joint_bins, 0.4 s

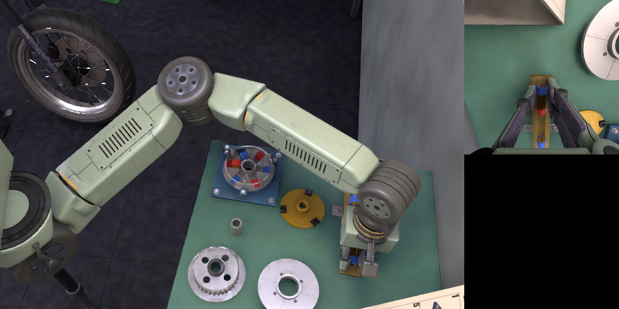R joints -36 109 92 86 71 90 61, 780 -83 894, 0 0 -100, -94 35 0, 19. Torso joints 595. Base. Camera 509 -369 1694, 9 57 -82, 99 -17 -1

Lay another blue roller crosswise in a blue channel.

125 137 120 124 119 137 118 31 128 128 128 128
